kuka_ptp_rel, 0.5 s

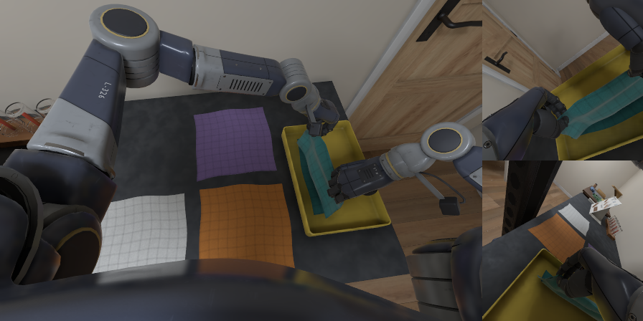R joints 87 77 -108 113 108 -74 -86, 276 -237 111, 0 -1 -100, -30 95 -1, 0, tips 16 45 122, 21 57 126, 4 55 125, -13 50 122, -28 52 109. L joints -3 86 -109 70 92 -34 1, 463 -176 111, 0 1 -100, -30 95 1, 0, tips 17 -45 122, 21 -59 125, 4 -59 125, -12 -53 122, -28 -55 109. Torso joints 612. Base. Head 6 64. Camera 95 4 652, 43 5 -90, 10 -99 0

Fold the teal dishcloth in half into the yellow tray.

R: PTP_REL {A1 1.48, A2 -2.29, A3 -2.31, A4 -5.81, A5 -1.37, A6 -0.97, A7 -6.63}
R: GRIP(0.1)
L: PTP_REL {A1 -5.31, A2 -4.58, A3 0.89, A4 -8.18, A5 0.05, A6 0.72, A7 -3.12}
